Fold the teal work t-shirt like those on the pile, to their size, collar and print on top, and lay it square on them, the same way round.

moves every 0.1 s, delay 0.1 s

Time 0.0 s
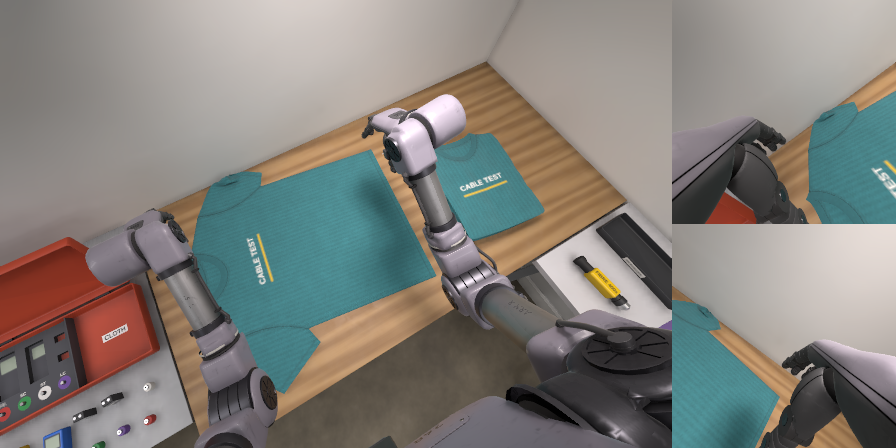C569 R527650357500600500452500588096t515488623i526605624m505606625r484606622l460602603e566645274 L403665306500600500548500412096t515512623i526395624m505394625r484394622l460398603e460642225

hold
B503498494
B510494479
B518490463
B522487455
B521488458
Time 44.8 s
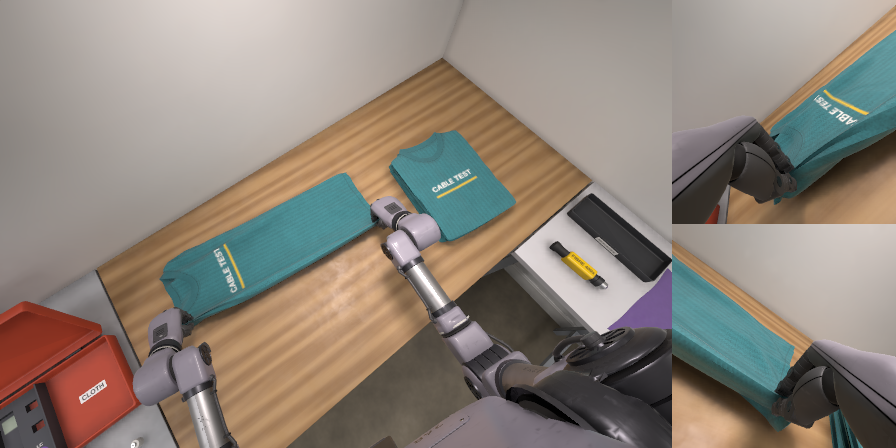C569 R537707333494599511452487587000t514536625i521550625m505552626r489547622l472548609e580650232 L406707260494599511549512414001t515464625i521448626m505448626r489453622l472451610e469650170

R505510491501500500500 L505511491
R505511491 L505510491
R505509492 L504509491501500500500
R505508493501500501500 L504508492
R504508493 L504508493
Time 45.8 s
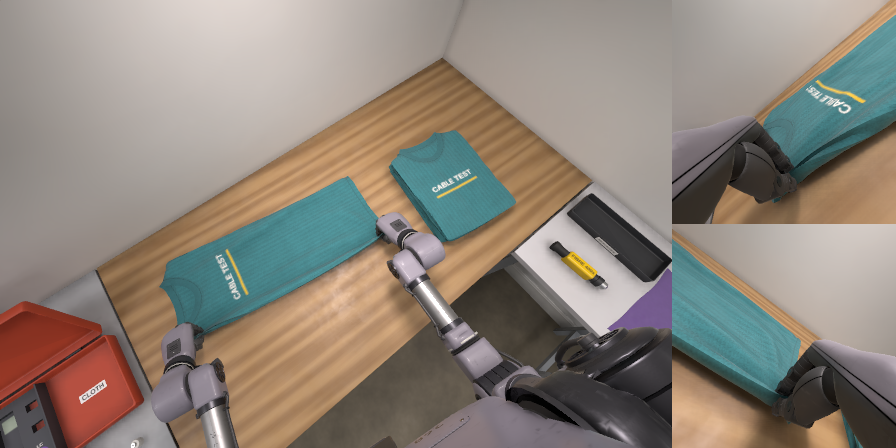C569 R541715326493599513452485586000t514536625i521550625m505552626r489547622l472548609e583649226 L410715253493599513549514414001t515464625i521448626m505448626r489453622l472451610e473649164

hold
R501500499499500499500t506541478i498479489l500501501 L500500499t506457478m500513493r500500499
R501500498t504527488i499492496m500499497r499509501l498509503 L501500498499500500500t503472487i499511495m500502497r499490502l498492502
R501500497498500499500t501495499i501516501m500515500r498523502l495524503 L502500497498500499500t501503498i501486501m500484500r498476503l496479503
R502501497498500499500t501473500i503535501m500533500r497537500l493535499 L502500497498500499500t500527500i503470500m500468499r497468501l493468501
R502501498498500499500t501465500i503530500m500530500 L501500498498500499500t500534500i503467498m500471499r497471498
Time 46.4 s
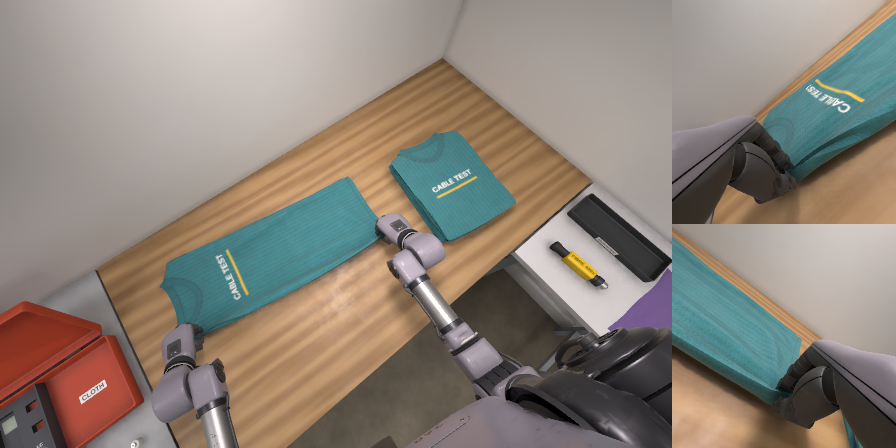C569 R542715325494599511452487587002t514539624i521555626m505557625r488557623l470559612e583649225 L411715252494599511549513414004t515462624i521445627m505443626r488442624l470442612e473649164

R501500498498500499500t500473500i502521498m500518499 L501500498498500499500i502477498
R501500498498500499500t500490499m500506499r499506499l499505499 L501500498498500499500t500510499i501491499m500493500l499495499
R501500497498500499500r500502499 L501501497498500499500m500498500l499496499
R501500497498500499500i500501500l500501500 L501501497498500499500t500499500l499496499
R501500497498500499500 L501500498498500499500l499496499
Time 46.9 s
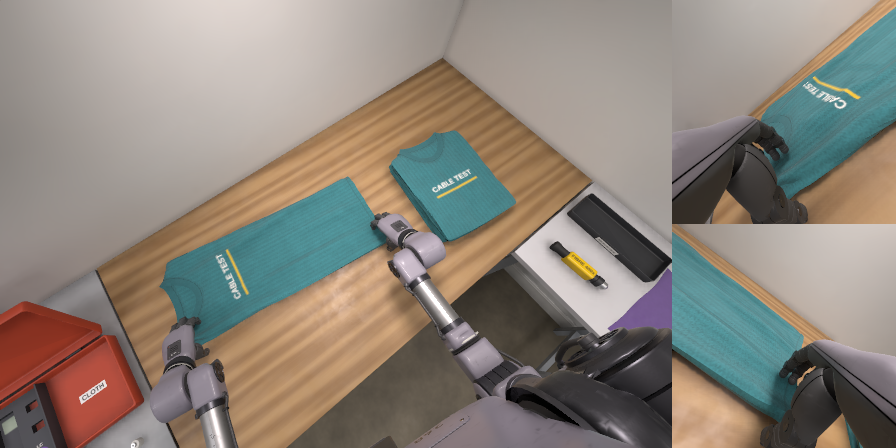C569 R542715323496600508451491587065t515506624i524586625m505586625r486587622l464587609e583649225 L412715251496600508549509413066t515494624i524413625m505413626r486413622l464417611e473649164

R501500498498500499500 L501500498498500499500l499496499
R502500498498500499500 L502500498498500499500
R502500498498500499500 L502500498498500498500
R501501498498500498500 L502500498498500498500
R501501498 L500500498498500499500
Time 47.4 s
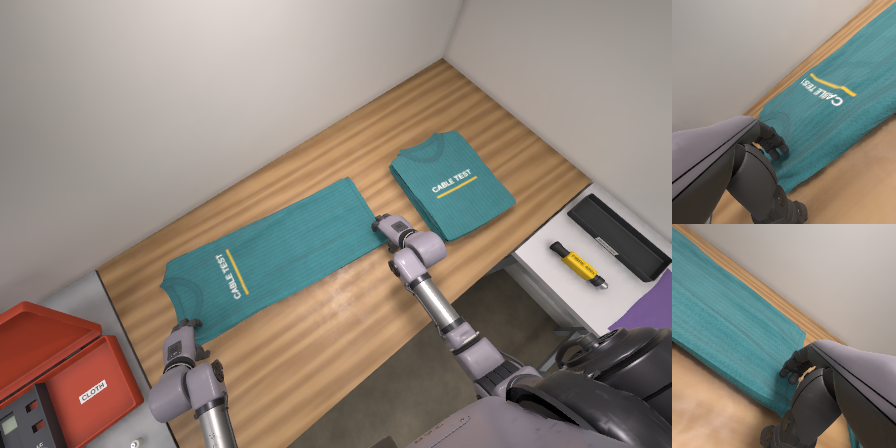C569 R543715322497600504451495587065t515506624i524587625m505587625r486587622l464587609e583649225 L413716249498600504549504413065t515493624i524413625m505413625r486413622l463411609e473649164

R501500498498500499500 L501500497498500499500
R502500497498500499500 L502500497498500499500
R501499498498500499500 L502500498498500499500
R501497498 L501497498
R501492499 L500492499
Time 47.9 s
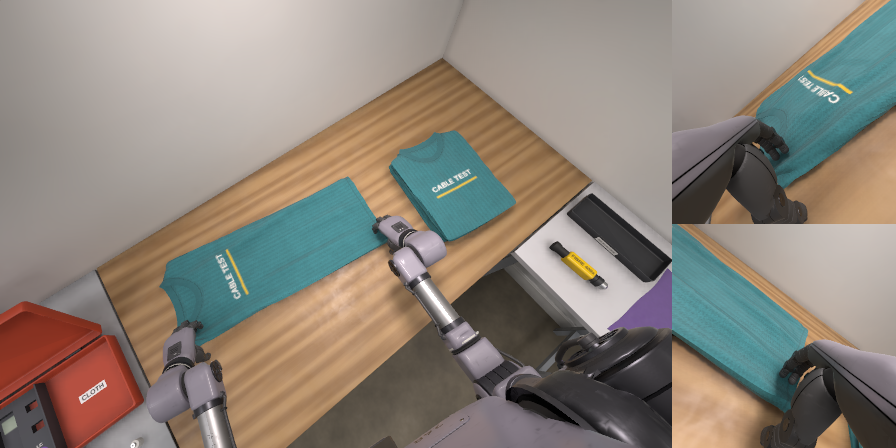C569 R544715320500600500451499587065t515506624i524587625m505587625r486587622l464587609e583649226 L413716248500600500549500413065t515493624i524413625m505413625r486413622l463411609e473649164

R501486498 L500486499
R500481499 L501481499
R499476499 L502477499
R498474498 L503474500
R497475497 L504475501
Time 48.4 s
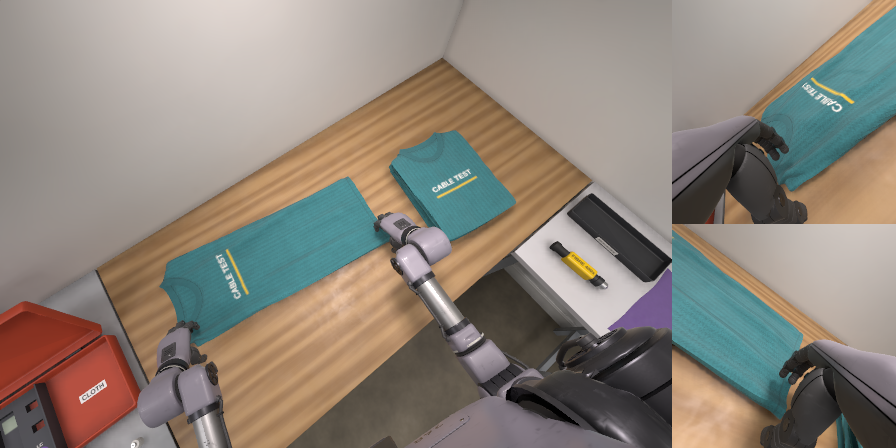C569 R544707320500600500451500587065t515506624i524587625m505587625r486587622l464587609e585649224 L414707247500600500549500413065t515493624i524413625m505413625r486413622l463411609e473648162

R495477496 L505476502
R495482497 L505482503
R496487498 L504487502
R498493499 L502493502
hold
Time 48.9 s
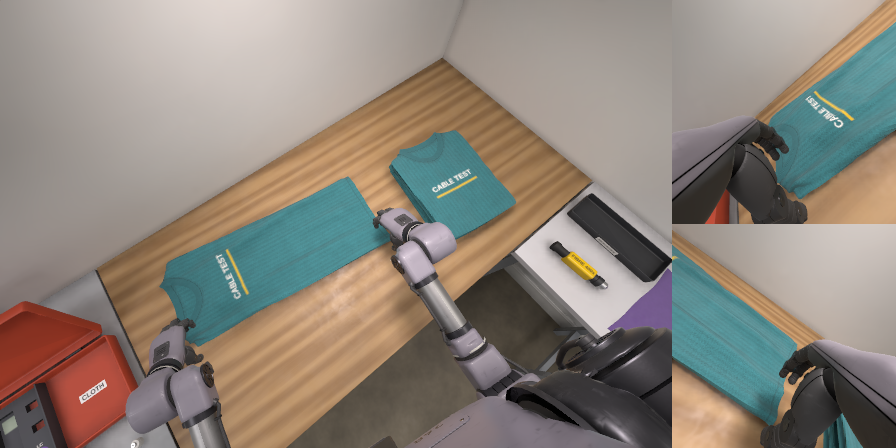C569 R542696318500600500451500587065t515506624i524587625m505587625r486587622l464587609e584648222 L416696248500600500549500413065t515493624i524413625m505413625r486413622l463411609e475648161

R500500500 L500500500
hold
hold
R500495500e500495500 L500495500e500495500
R500487500e500487500 L500487500e500487500
R500479500e500480500 L500479500e500480500
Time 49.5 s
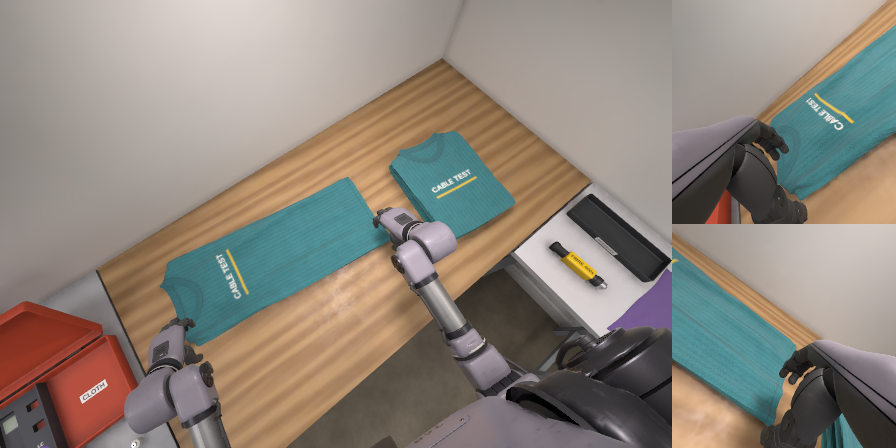C569 R536695319500600500451500587065t515506624i524587625m505587625r486587622l464587609e577649224 L410695249500600500549500413065t515493624i524413625m505413625r486413622l463411609e470648163

R500475500e500478500 L500475500e500478500
R500475500e500479501 L500475500e499479500
R500477500e500479501 L500477500e499479500
R500484500e499480500 L500484500e500480500
Re499486500 Le500485500
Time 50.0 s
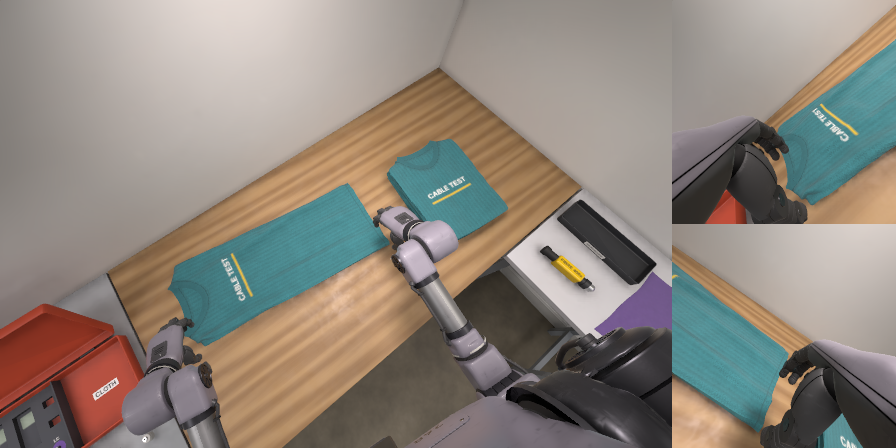C569 R537695315500600500451500587065t515506624i524587625m505587625r486587622l464587609e579651220 L412695244500600500550500413065t515493624i524413625m505413625r486413622l463411609e472651158

hold
R500500500
hold
hold
R493503506500499500500 L499501507500501500500
